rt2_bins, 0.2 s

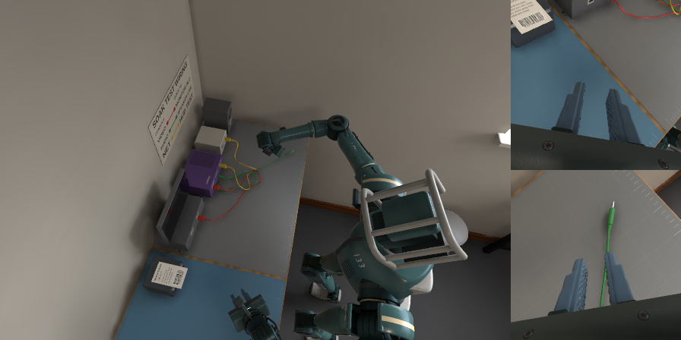R 446 -493 86, -23 -47 -85, -90 44 0, 22. L 457 204 191, 48 -55 -68, -76 -65 0, 26. Base. Camera 396 412 1271, 9 -54 -84, -98 -21 4

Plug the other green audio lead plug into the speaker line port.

0 115 117 123 128 128 95 204 128 128 128 128 128 128 195 128 128 128
